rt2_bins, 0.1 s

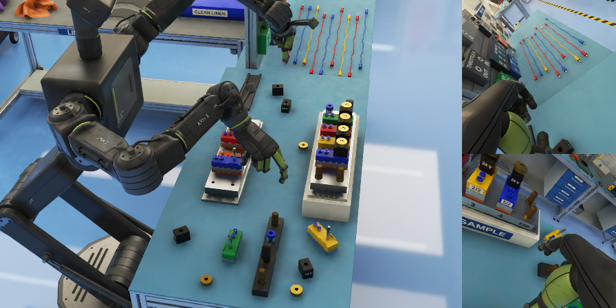R 521 -167 114, -1 2 -100, 94 -35 -2, 96, tips 15 -11 123, 24 105 125, 6 105 125, -10 41 66, -21 39 59. L 508 388 131, 0 3 -100, -3 -100 -3, 24, tips 17 -20 106, 16 -74 107, 7 -44 74, -10 -40 66, -21 -39 60. Base. Camera 722 -1368 1122, -18 77 -62, 98 21 -3

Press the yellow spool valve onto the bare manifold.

0 145 116 128 128 129 116 0 128 128 128 128 128 128 128 128 128 128 128 128 128 128 128 128 128 128 128 128 128 191 128 128 128 128 128 128 128 128 128 128 128 128 128 128 128 128 128 128
